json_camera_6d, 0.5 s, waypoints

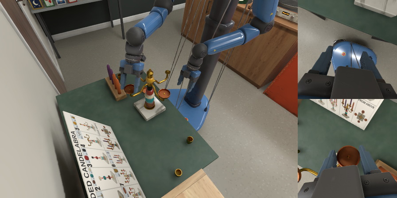R -90 -51 724, -16 90 40, -95 -26 20, 55. L 210 -74 929, -20 75 63, -65 -58 48, 68. Base. Camera 1519, 0 -64 -77
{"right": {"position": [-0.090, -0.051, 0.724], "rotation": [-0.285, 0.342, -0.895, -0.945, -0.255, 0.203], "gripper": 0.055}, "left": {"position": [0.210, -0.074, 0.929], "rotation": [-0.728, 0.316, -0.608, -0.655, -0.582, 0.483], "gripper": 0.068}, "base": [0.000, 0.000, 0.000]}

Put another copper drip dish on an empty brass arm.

{"right": {"position": [-0.090, -0.050, 0.724], "rotation": [-0.285, 0.341, -0.896, -0.945, -0.255, 0.203], "gripper": 0.068}, "left": {"position": [0.210, -0.074, 0.929], "rotation": [-0.728, 0.316, -0.608, -0.655, -0.582, 0.482], "gripper": 0.068}, "base": [0.000, 0.000, 0.000]}
